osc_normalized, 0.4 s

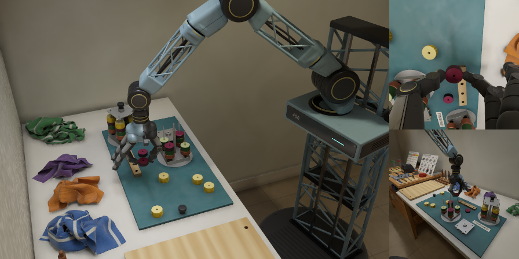R 710 -312 107, 1 -1 -100, 94 -34 2, 34, tips 0 -30 176, 30 108 169, 0 28 178, -30 108 170. Camera 1273 897 1104, -46 -70 -55, -83 55 0

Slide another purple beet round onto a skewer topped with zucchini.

[-0.339, -0.203, 0.278, 0.007, -0.014, 0.416, 0.74, 0.000, 0.000, 0.000, 0.000, -0.045, 0.028, 0.000, 0.000, 0.000, 0.000, -0.039, 0.022]
